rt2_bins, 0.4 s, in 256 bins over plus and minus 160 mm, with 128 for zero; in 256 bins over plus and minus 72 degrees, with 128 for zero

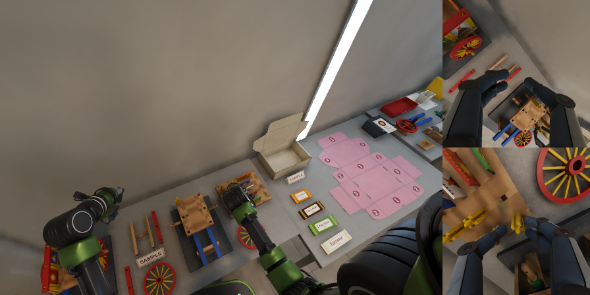R 467 -132 894, 0 0 -100, -98 20 0, 28, tips 0 -23 146, 12 22 147, -12 22 147. L 443 298 1121, 32 14 -94, 84 -50 22, 26, tips 0 22 145, 12 -20 146, -12 -21 146. Base. Head -10 51. Camera 107 -13 1793, 61 -11 -78, -17 -98 0

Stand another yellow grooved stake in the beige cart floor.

0 128 128 127 128 128 128 224 128 132 128 128 124 128 128 124 128 128 128 128 128 128 128 204 128 128 128 128 128 128 128 128 128 128 128 128 128 128
